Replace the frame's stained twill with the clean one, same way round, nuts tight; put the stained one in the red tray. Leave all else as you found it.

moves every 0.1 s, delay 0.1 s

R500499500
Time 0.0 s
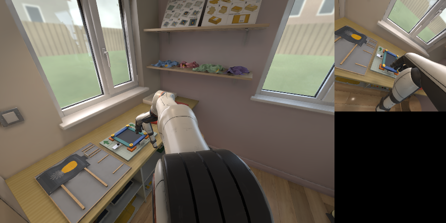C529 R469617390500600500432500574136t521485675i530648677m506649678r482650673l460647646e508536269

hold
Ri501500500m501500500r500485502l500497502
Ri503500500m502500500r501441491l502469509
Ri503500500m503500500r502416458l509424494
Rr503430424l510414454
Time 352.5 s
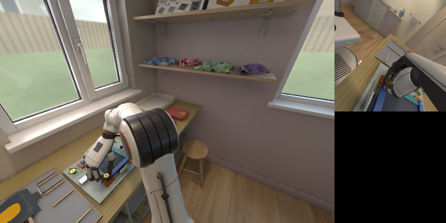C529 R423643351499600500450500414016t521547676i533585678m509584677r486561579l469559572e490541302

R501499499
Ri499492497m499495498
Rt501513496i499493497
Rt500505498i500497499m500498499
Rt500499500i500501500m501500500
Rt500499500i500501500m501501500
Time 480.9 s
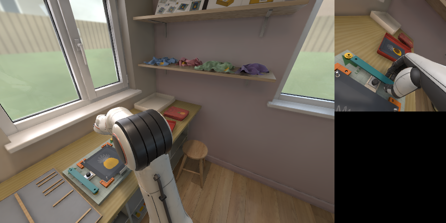C529 R439648405500600499549500587020t522546676i534587678m509586678r486557591l470556582e487542301

Rt502529490i498485495m499485494r500500496l501501497
Rr500500496l501501497
Rr499501496l500501497
Rr499501496l500501497
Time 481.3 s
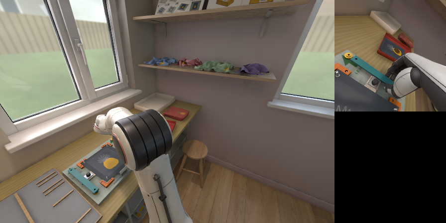C529 R439648405500600499549500587019t522546676i534587678m508586678r486557586l470557578e487542301

hold
R500498500r500501496l500501497
R500493500
R500488499
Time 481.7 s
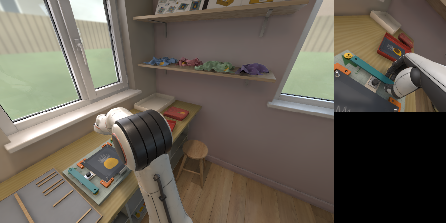C529 R439647405500600499549501587019t521546676i534587678m508586678r486558582l469559574e487542301

R498484494i497485495r500502498l500501499
R494483487
R488488477500501501500
R484495470r499502499
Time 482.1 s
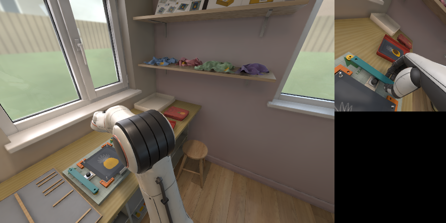C529 R437642403500600499549500587019t521546676i534587678m508586678r486560580l469560573e488540299

R486500473500501500500
R490502481
R495502490
hold
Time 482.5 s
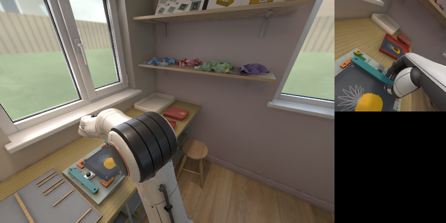C529 R431641392500600500551500586019t521546676i533587678m508586678r485561579l469560572e488539294

hold
hold
R501501500500499501500
R500503500500498501500
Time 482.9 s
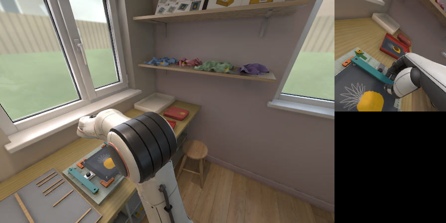C529 R431641391500600500550501586019t521546676i533587678m508586678r485561579l469560572e488539294

R500504500500498501500
R501503500
R502503500501499501500
R502502500
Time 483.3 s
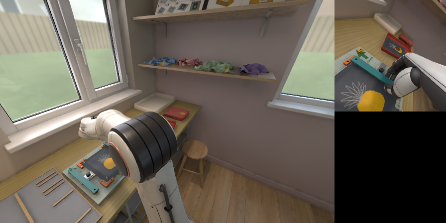C529 R431643392499600500548501588019t521546676i533587678m508586678r485561579l469560572e489539294

R501502500
R500503500
R500503499
R501501499
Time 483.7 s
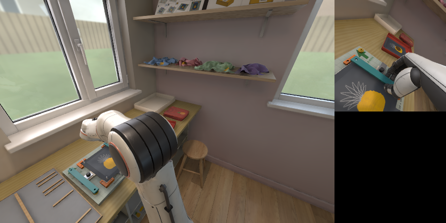C529 R431645392498600500548501588019t521546676i533587678m508586678r485561579l469560572e488539295

hold
hold
hold
R501501500498500501500
R501503501496500502500
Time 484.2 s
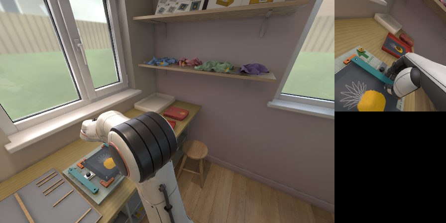C529 R431645392498600500548501588019t521546676i533587678m508586678r485561579l469560572e488539295

R502504502494500503500
R502504502494500504500
R502503501496500503500
R502503500
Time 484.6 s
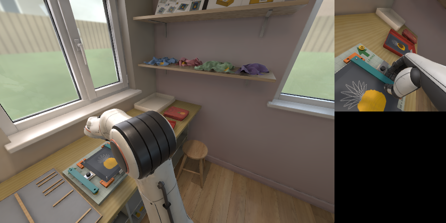C529 R431648392494599491547511587019t521546676i533587678m508586678r485561579l469560572e488540297

R501502499
R501499499
hold
hold
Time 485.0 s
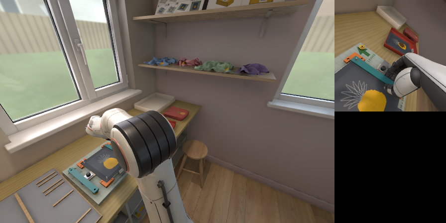C529 R431648392493599491547511587019t521546676i533587678m508586678r485561579l469560572e488540297

hold
hold
hold
Rt501524492i498488496m500489495
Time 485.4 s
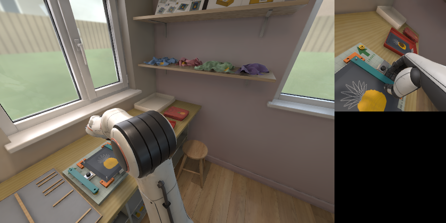C529 R431648392493599491547511587019t521546676i533587678m508586678r485561579l469560572e488540297

Rt500509498i499495499m500496499
Rt500499500i500501500m500501500
Rt500499500i500501500
Rt500499500i500502500m500502500
Rt500499500i500502500m500502500
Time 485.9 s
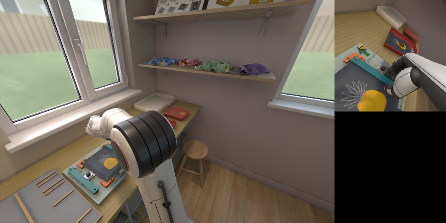C529 R431648392493599491548511587023t521544677i533588678m508587678r485561579l469560572e488540297

Rt500496500i500505500m500505500r500499501l500499501
Ri500504500r500498506l501497504
Ri500502500r500498505l502495506
Rt500500499r500498509l501498505
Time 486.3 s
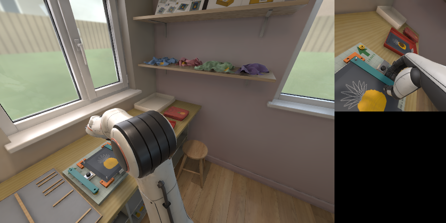C529 R431648392493599491547511587031t521540677i533592678m509592678r486560581l469559574e488540297

Rt500501500r500500506
Rr500500505l500500502
Rr500500503l501500502
Rr500500503l501500502
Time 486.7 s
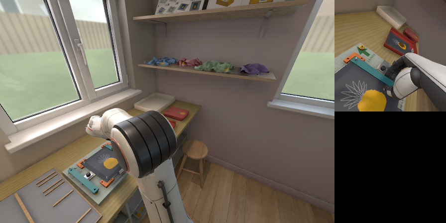C529 R431648392493599491547511587031t521541677i533593678m509593678r486558590l469556580e488540297

R501497500r500500502l501500502
R500485499501500499500r500499502l500500502
R499471497503500498500l500500503
R492469486503500498500r500499501
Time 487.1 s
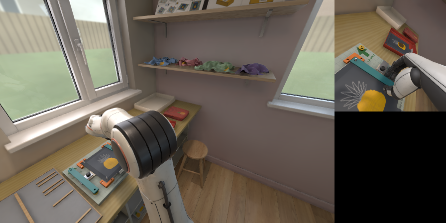C529 R431644392494600492548510587031t521541677i533593678m509593678r486558593l469556582e490539295

R484475472503500498500
R477486459503500497500
R473495453502500498500
R472500452501500498500
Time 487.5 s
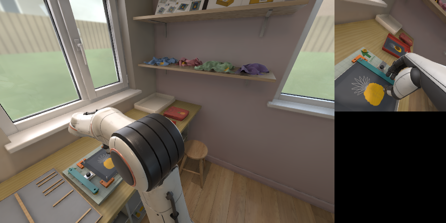C529 R425635381497600497548504588031t521541677i533593678m509593678r486557594l469556584e491538289

R472501451501500498500
R471501450501500499500
R472501451501500499500
R473504453501500498500
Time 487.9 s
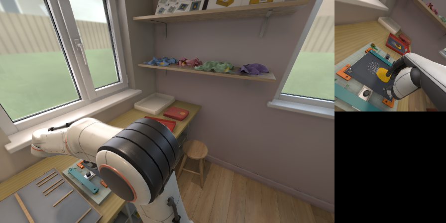C529 R411634358500600502549499587031t521541677i533593678m509593678r486557594l469556584e487538285

R475509456501500498500
R484517472501500498500
R494523488502500498500
R500518498
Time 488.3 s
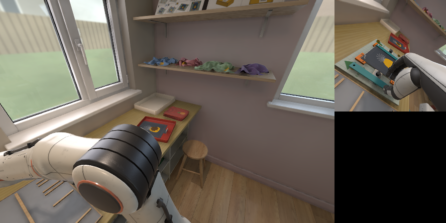C529 R402638344503600505549494587031t521541677i533592678m509593678r486557594l469556584e481539284

hold
hold
hold
R502504501500498500500
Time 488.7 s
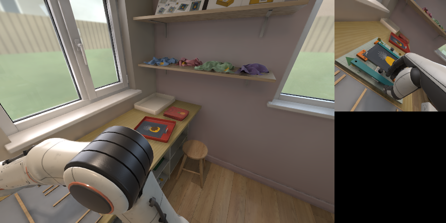C529 R402643343504600506549493587031t521541677i533592678m509593678r486557594l469556584e479540284

R502509502500496500500
R502511501500497500500
R502510501
R502505500500499500500
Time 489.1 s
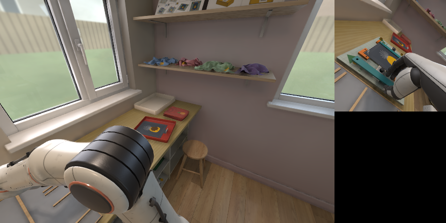C529 R402646344504600506545493589031t521541677i533592678m509593678r486557594l469556584e479540284

R502501500
R501499500
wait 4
R501499501
hold
hold
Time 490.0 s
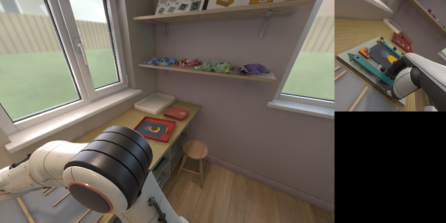C529 R402648344504600506545493589031t521541677i533592678m509593678r486557594l469556584e479540284

hold
Rt500506500i500495500m500495500
hold
Rt500506500i500495500m500495500
Rt500500499i500499500m500495500
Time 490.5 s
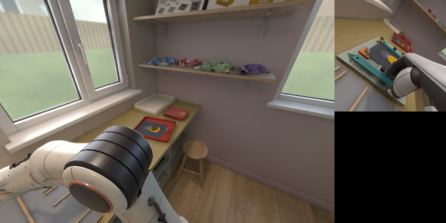C529 R402648344504600506545493589023t521545677i534589679m509588678r486557594l469556584e479540284

Rt500506498i500497499m500498499
Rt501518495i499491497m500493497r500500497l501500498
Rt503529491i498487496m500490495r500500496l501501496
Rt503531489i498485495m500487494r500500496
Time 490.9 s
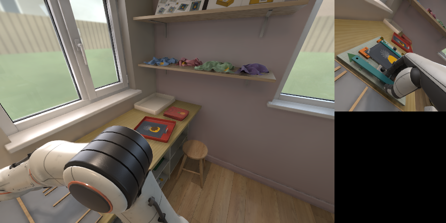C529 R402648344504600506545493589020t521547677i534588678m509587678r486557591l470556582e479540284

Rm499486494r500500496l501501496
Rr500500496l501501497
Ri497485495r500501496l501501497
Rr500501496l500501497
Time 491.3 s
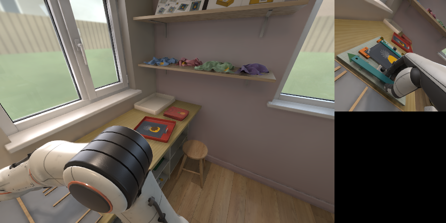C529 R402648344504600506545493589019t521547676i534588678m509587678r486557586l470558578e479540284

hold
Rt504529490r500501496l500501497
R501496500
R501490500r499501497l500501497
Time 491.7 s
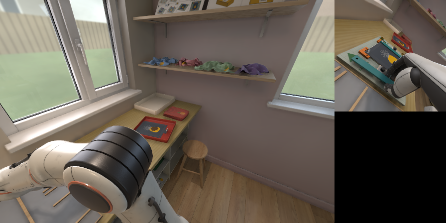C529 R402647344504600506545493589019t521547676i533588678m509587678r486558582l470559574e479540284

R503485503
R507483509500501501500r499502498
R512486518500503501500
R518492527500504501500
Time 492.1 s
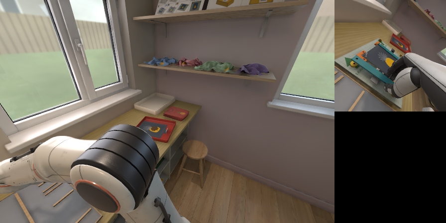C529 R404642347503600506546493589019t521547676i533588678m509587678r486560580l469560573e481540284

R519498529501503501500
R516501523501503500500
R510502514501502500500
R504501506
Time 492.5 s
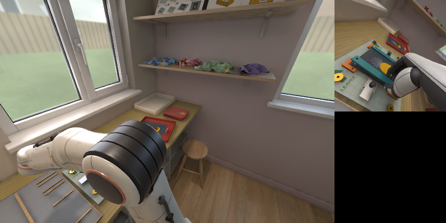C529 R411641358503600506550494586019t521547676i533588678m509587678r486560580l469560572e484539286

hold
hold
hold
R501500499500499500500
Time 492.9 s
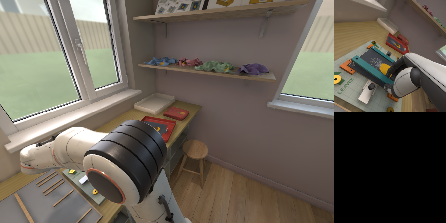C529 R411641359503600507550493586019t521547676i533588678m509587678r486560580l469560572e484539286

R500502499499497500500
R499502500499497501500
R500502501
R502502501
